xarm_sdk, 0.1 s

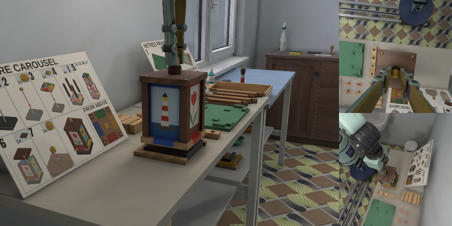R 725 -215 271, 0 0 -100, 3 100 0, 27. Camera 329 661 384, 41 -87 -27, -91 -43 0
arm.set_servo_cartesian([724.9, -214.6, 271.2, -179.9, -0.1, 178.2])
arm.set_gripper_position(128)

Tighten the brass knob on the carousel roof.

arm.set_servo_cartesian([724.9, -214.6, 273.2, -179.9, -0.1, 177.6])
arm.set_gripper_position(81)
